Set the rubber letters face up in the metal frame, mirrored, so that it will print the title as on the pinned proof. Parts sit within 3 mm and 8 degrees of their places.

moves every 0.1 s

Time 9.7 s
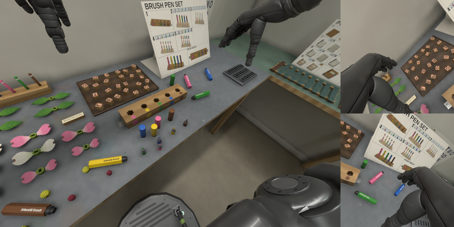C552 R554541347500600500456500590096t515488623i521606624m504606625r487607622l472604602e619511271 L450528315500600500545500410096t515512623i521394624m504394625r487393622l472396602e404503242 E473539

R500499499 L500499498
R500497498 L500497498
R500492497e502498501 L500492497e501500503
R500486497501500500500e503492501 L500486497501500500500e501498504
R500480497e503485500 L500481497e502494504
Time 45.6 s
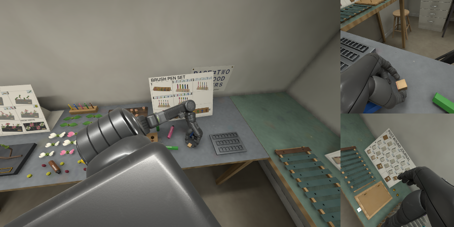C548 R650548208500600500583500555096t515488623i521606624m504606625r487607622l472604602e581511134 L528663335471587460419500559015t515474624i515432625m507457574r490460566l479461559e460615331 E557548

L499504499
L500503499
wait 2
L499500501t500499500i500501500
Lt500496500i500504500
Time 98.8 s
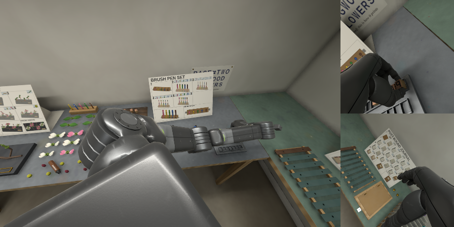C548 R650548208500600500583500555096t515488623i521606624m504606625r487607622l472604602e580511135 L599658351499600502513502401006t515468624i516440625m507455562r490458556l478458551e524607311 E557548

hold
L499501500
hold
hold
Lt503480493i504519492r500499500
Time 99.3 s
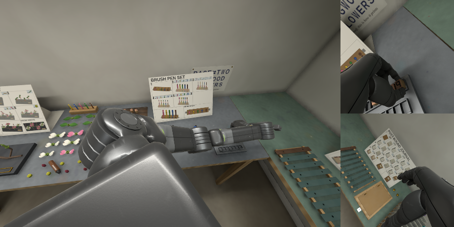C548 R650548208500600500583500555096t515488623i521606624m504606625r487607622l472604602e580511135 L599659352499600502513502401006t515468624i516440625m507455562r490458556l478458551e525607311 E557548

Lt500496499i500503499r500499500
Lt500501500i499499500r500501500
L499501500500501500500t500501500i499499500r500501500
Lt500502500i500499500
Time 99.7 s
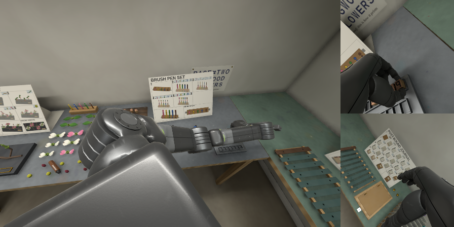C548 R650548208500600500583500555096t515488623i521606624m504606625r487607622l472604602e580511135 L599659351499600502513502401009t515470624i515438625m507455562r490458556l478458550e525607311 E557548

L498500500t500502500i500498500
L498499500499501500500t500505500i499495500m500501503r500501502l500501502
L499496500i499494500m500501504r500501503l500502505
L499487501t500502500i499494500m499501508r500501507l500501504
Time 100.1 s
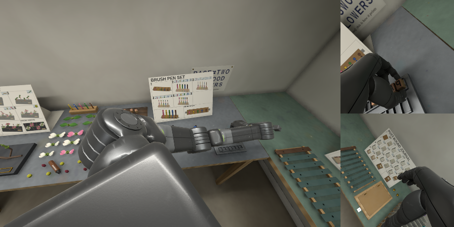C548 R650548208500600500583500555096t515488623i521606624m504606625r487607622l472604602e580511135 L599659351499600501512501401015t515475624i515433625m507456565r490459558l478460553e524607311 E557548

L498474501i500498500l501501506
L495457503500504499500i500501500m500500503r500500504
L489444505500509499500m500500502r500500502l501501503
L477439509500513500500m500500502r500500502l500500502
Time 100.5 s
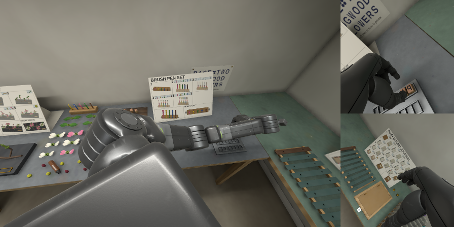C548 R650548208500600500583500555096t515488623i521606624m504606625r487607622l472604602e580511135 L598645352500600501506501400016t515475624i515431625m506457570r490460564l479461558e521608314 E557548

L464443514500513500500m500500502r500500502e469505530
L449458520500513501500m500500502
L439473524499513501500m500500502
L433488526499512501500
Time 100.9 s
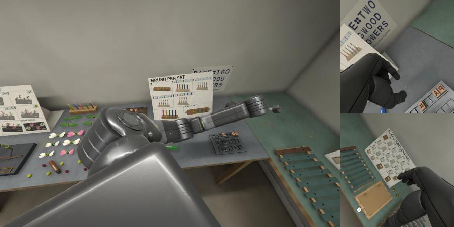C548 R650548208500600500583500555096t515488623i521606624m504606625r487607622l472604602e580511135 L581627359500600502489502401016t515475624i515432625m506457573r490460566l479461560e505612326 E557548

L432495527499512500500
L431499527499511500500
L430499527499511500500e425501517
L431500525500510500500
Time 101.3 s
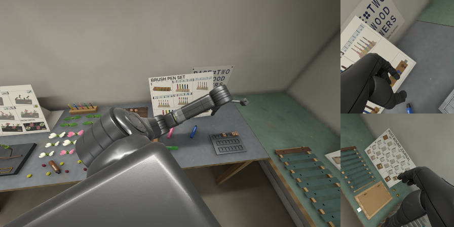C548 R650548208500600500583500555096t515488623i521606624m504606625r487607622l472604602e581512134 L555626369501600501474501404016t515475624i515432625m506457574r490460566l479461560e479615333 E557548

L429500523500510501500
L428500520500510501500
L428499517499510500500
L429499513499509500500
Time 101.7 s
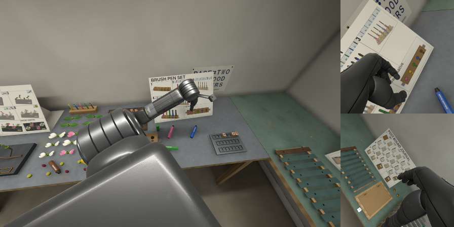C548 R650548208500600500583500555096t515488623i521606624m504606625r487607622l472604602e581512134 L531626376500600501462501407016t515475624i515432625m506457574r490460566l479461560e449611333 E557548

L429499510500508500500
L429500506500508500500
L428500504500508501500e449495456
L427500501500507501500
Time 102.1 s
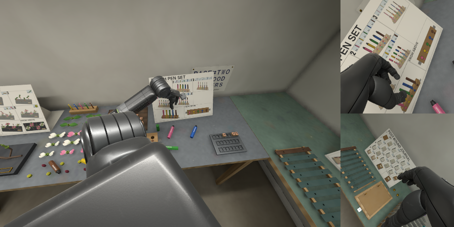C548 R650548208500600500583500555096t515488623i521606624m504606625r487607622l472604602e581512134 L500626379501600500450501413016t515475624i515432625m506457574r490460566l479461560e425606320 E557548

L427500498500507501500
L428500494499506501500
L428500492499506501500
L428500490500506501500
